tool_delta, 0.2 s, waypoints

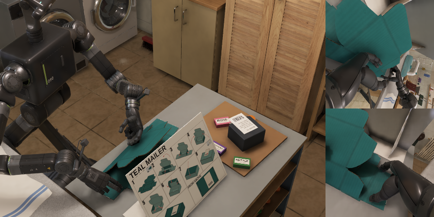R -237 1401 1140, 24 91 34, 87 -5 -48, 90, tips 16 -6 124, 24 99 125, 6 99 125, -10 41 66, -21 39 60. L -169 1303 1312, -48 0 -88, -58 -75 31, 50, tips 15 -14 124, 24 -79 125, 6 -79 125, -10 -40 66, -21 -39 59. Base. Camera 2279, -1 66 75, 100 1 0

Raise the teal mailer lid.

R493495515505500502504t496500500i501499500m495506501r500500500l501500499 L494477500500500488501t500500500i500501500m500499500r500500500l500500500 B500500500
